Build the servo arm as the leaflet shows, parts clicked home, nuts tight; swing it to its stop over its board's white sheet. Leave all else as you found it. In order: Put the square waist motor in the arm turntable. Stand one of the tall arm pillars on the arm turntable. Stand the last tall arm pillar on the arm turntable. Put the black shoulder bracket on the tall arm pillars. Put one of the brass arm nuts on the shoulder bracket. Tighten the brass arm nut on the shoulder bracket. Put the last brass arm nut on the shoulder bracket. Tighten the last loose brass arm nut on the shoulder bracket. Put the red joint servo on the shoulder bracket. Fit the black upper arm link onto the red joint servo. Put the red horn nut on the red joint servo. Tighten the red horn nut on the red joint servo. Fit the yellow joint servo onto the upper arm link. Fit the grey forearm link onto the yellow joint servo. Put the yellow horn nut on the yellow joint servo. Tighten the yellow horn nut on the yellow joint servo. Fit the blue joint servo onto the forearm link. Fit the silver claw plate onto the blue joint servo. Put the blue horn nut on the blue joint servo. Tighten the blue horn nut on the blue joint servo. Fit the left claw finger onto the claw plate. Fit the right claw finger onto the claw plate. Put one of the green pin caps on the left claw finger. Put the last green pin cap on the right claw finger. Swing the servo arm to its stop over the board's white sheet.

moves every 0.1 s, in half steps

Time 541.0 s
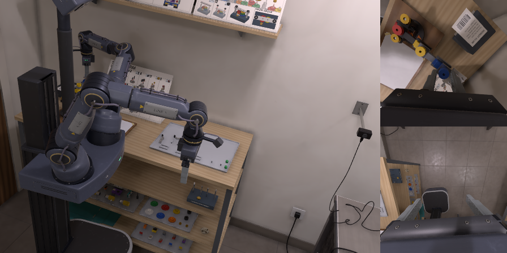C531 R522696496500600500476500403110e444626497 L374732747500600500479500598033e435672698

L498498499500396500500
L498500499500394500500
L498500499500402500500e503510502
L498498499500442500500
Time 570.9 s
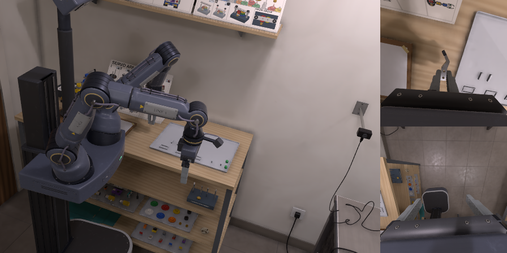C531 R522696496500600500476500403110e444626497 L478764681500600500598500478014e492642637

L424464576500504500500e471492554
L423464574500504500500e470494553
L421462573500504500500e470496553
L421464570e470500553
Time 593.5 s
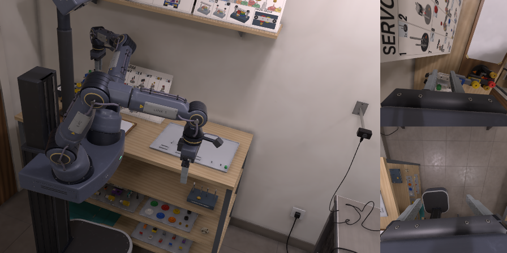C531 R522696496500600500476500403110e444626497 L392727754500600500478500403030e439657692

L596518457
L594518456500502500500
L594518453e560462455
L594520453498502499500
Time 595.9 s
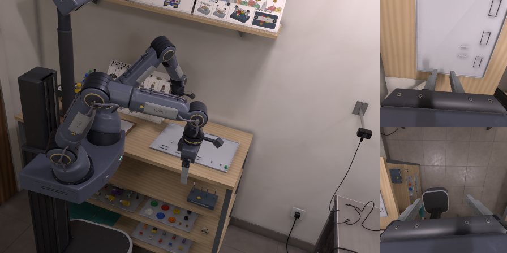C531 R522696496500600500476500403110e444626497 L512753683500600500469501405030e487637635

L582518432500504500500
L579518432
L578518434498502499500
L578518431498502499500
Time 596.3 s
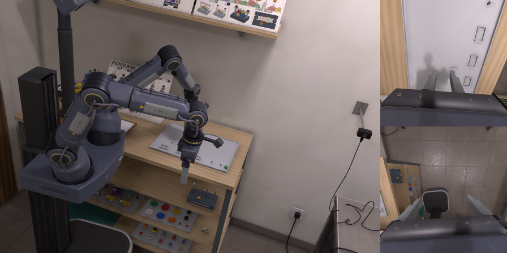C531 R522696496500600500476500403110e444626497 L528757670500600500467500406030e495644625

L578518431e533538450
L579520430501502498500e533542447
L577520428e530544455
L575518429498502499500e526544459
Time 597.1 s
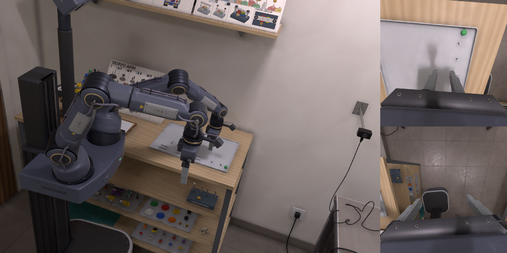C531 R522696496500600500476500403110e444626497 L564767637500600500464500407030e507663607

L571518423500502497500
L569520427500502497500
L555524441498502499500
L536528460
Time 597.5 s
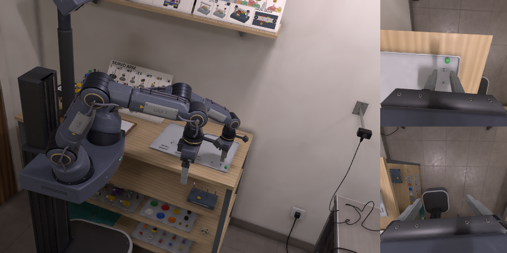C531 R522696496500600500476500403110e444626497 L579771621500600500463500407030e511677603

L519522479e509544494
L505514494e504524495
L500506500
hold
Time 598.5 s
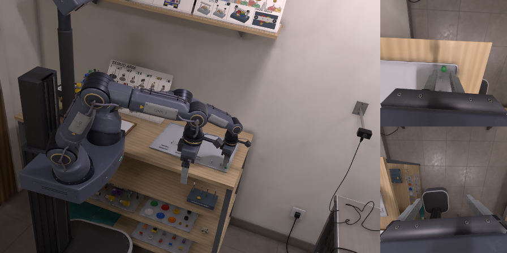C531 R522696496500600500476500403110e444626497 L581775619500600500463500407030e512682602

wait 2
L497498500500500500496
hold
L497506500
L497520500500500500506
L498524499
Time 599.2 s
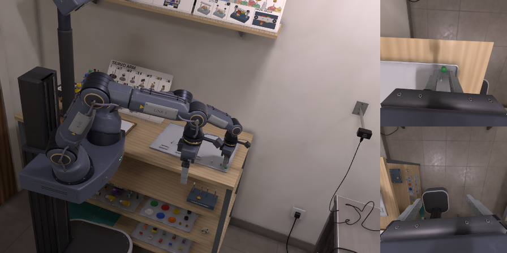C531 R522696496500600500476500403110e444626497 L581778619500600500463500407026e513683602

L498516499
L497508500
hold
hold
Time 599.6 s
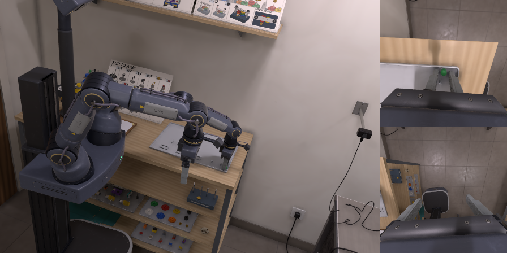C531 R522696496500600500476500403110e444626497 L581780619500600500463500407026e513685603

L497498500500500500474
hold
hold
hold
hold
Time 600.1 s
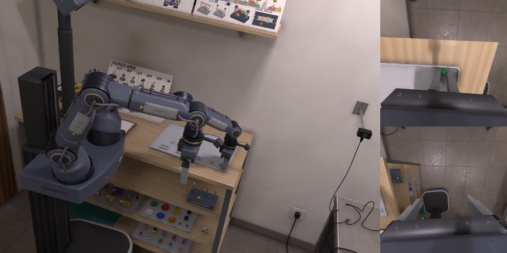C531 R522696496500600500476500403110e444626497 L581780619500600500463500407014e513685603

hold
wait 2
L497482500
L496464502
L489452511
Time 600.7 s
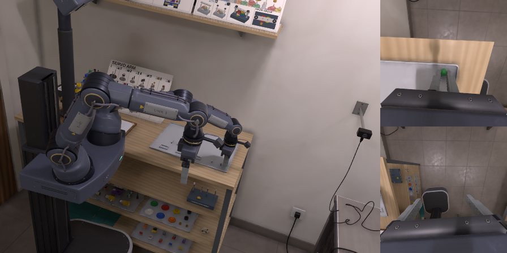C531 R522696496500600500476500403110e444626497 L581776619500600500462500407014e512682603

L477452523
L456462544
L436472567
L426478577e481442518
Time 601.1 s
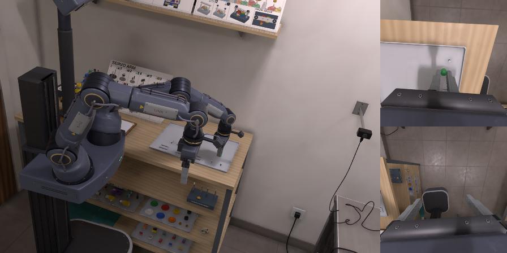C531 R522696496500600500476500403110e444626497 L572769628501600499463500407014e509669605

L422478579
L423476577
L422476576502500501500
L419478576
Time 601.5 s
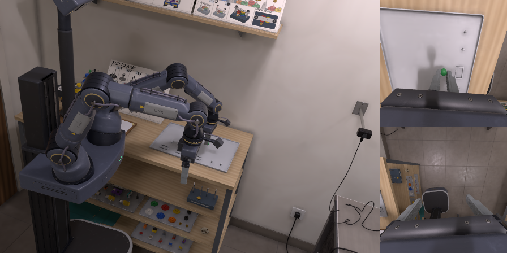C531 R522696496500600500476500403110e444626497 L554764647500600500462500407014e504657611

L420478575e476460537
L418478574e476462537
L420478572e474464541
L417476572e470464545
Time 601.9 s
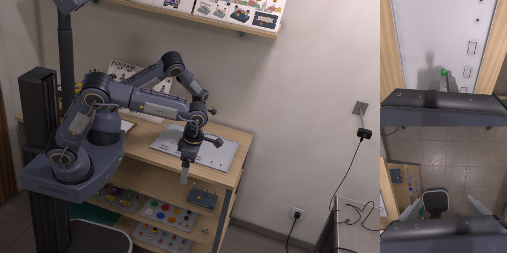C531 R522696496500600500476500403110e444626497 L539760662500600500462500407014e498647621

L418478568e470468545
L414478570e466468547
L415478568e466472544
L413476567e464474543
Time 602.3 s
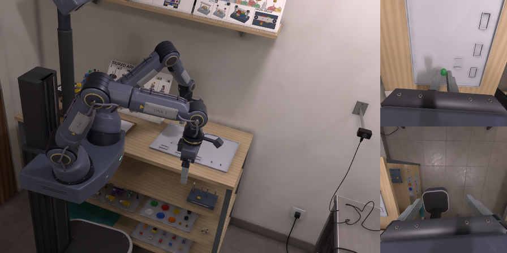C531 R522696496500600500476500403110e444626497 L518754679500600500462500407014e491640631

L412476569e463476545
L413478564e464480543
L413478564e463482542
L413478562e462484539
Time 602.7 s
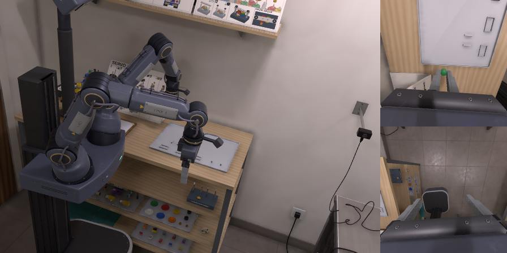C531 R522696496500600500476500403110e444626497 L500750694500600500462500407014e482635641

L410478562e462488539
L409478559e465490536
L407478559e465492536
L407476559e466496534
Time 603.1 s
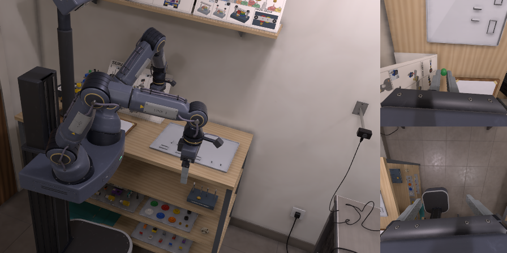C531 R522696496500600500476500403110e444626497 L480745707500600500462500407014e474633650

L408476558e469500534
L407478555e473502535
L405478555e476506537
L405478555e476510537
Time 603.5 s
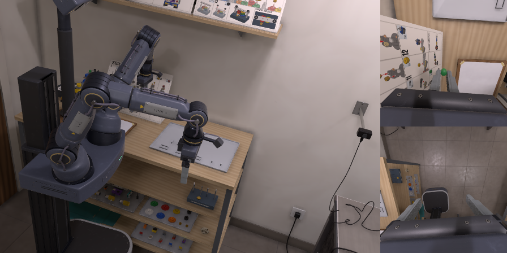C531 R522696496500600500476500403110e444626497 L460741720500600500462500407014e467633658

L404478553e479514537
L401476553e480518540
L401478550e479522544
L401478550e478526546
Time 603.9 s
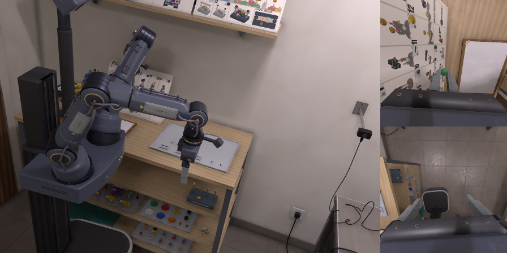C531 R522696496500600500476500403110e444626497 L439736731500600500462500407014e463637667

L402478549e474528548
L402478546e470530550
L400478545e464534550
L400478545e460538550
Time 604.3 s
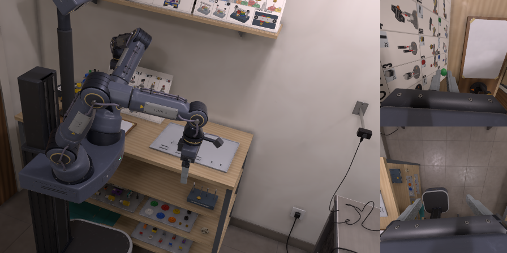C531 R522696496500600500476500403110e444626497 L421732741500600499462500407014e456644678

L399478543e451540551
L397476542e442542549
L401478540e436544544
L400478539e426546541
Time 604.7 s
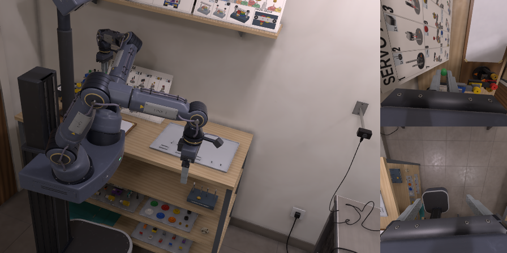C531 R522696496500600500476500403110e444626497 L397727752500600499462499407014e444654689

L404482537e419548536
L418494528e428546528
L444510520
L471514511
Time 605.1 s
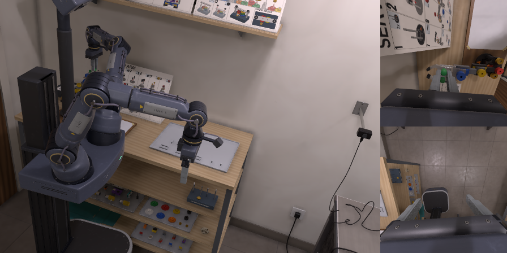C531 R522696496500600500476500403110e444626497 L382727758500600499462499407014e429663695

L490512503
L498506499
hold
hold
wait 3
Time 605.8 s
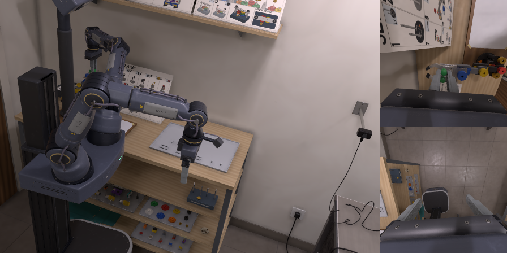C531 R522696496500600500476500403110e444626497 L381728758500600500462500407014e428664695

L501498496
hold
hold
hold
L498502499
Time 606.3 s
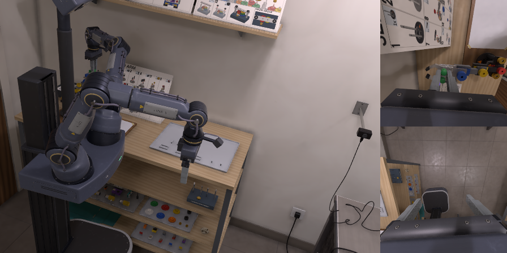C531 R522696496500600500476500403110e444626497 L382728758500600500462500407014e428664695

L498504499
L498508499
L498508499
L498510499
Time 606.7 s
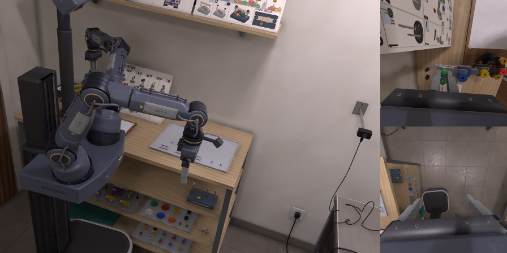C531 R522696496500600500476500403110e444626497 L381730758500600500463500407014e428665696

L498508499
L498508499
L498510499
L498510499
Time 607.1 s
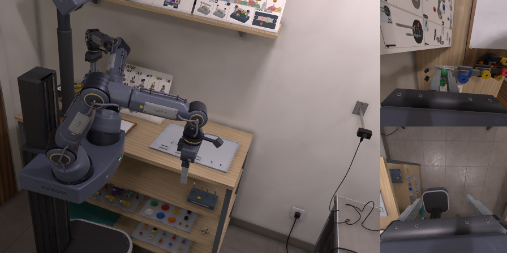C531 R522696496500600500476500403110e444626497 L382732758500600500462500407014e428665696

L500512497
L498512496
L497514498
hold
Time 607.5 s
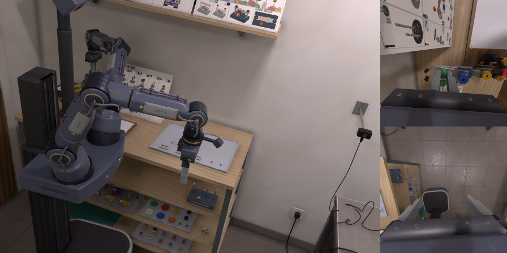C531 R522696496500600500476500403110e444626497 L382732758500600500462500407014e428665696

hold
L498512496
hold
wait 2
L497500498
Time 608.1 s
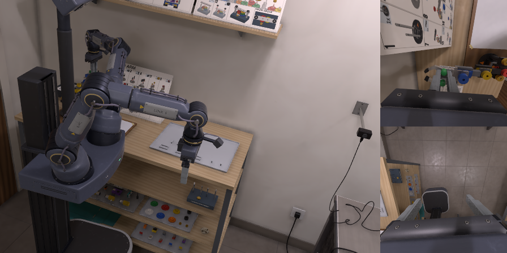C531 R522696496500600500476500403110e444626497 L382732758500600500462500407014e428665696

L497492498498500499514
L498492499500500500508
hold
hold
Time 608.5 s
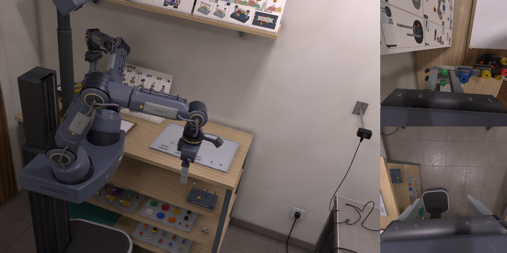C531 R522695496500600500476500403110e444626497 L382731758500600500462500407028e428665696

L498498496
hold
L498496499
L498488499
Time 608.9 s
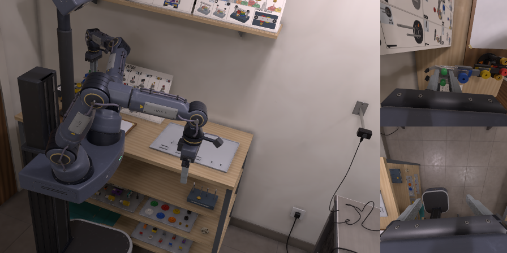C531 R522696496500600500476500403110e444626497 L382731758500600500462500407022e428665696

L498480496501498498500
L495472494501488498500
L491466488500478500509
L491476483500472500500
